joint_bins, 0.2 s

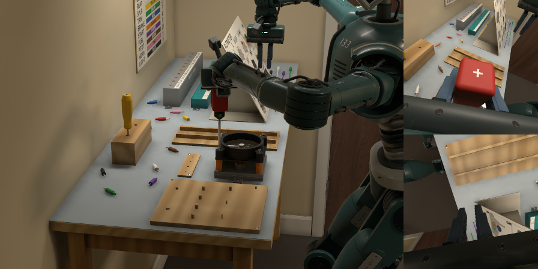R joints 119 62 -102 125 -71 94 -28, 349 -238 215, 0 -1 -100, 100 0 0, 16. L joints 103 64 -100 118 129 -35 -38, 441 92 248, 23 -84 -49, -96 -27 0, 42. Torso joints 408. Base. Camera 181 1768 809, 17 -91 -38, -98 -18 -1

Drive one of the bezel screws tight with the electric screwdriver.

128 128 128 128 128 128 128 37 128 128 128 128 128 128 128 65 128 128 128 128
